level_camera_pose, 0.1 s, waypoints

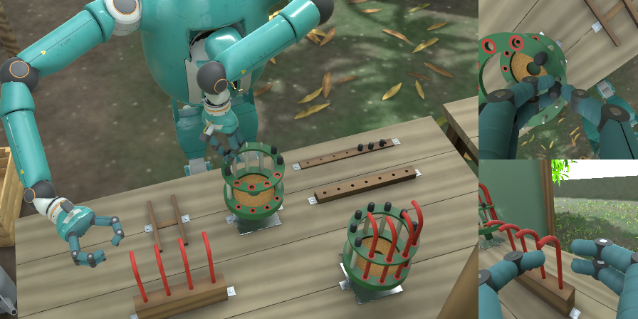R -321 1045 642, 79 9 -61, -61 0 -79, 26, tips 0 -22 130, 12 21 130, -12 21 130. L -75 1028 910, 5 100 -3, -87 6 49, 5, tips 0 11 145, 12 -12 147, -12 -11 146. Base. Camera 1273, -3 76 65, 100 4 0
R420761410579509439439500421026t500500500i500500500m500500500 L481757478505600497413506549005t500500500i500500500m500500500 B500500500

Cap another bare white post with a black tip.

L481759478507600496413508549000t500497499i500502499m500501499
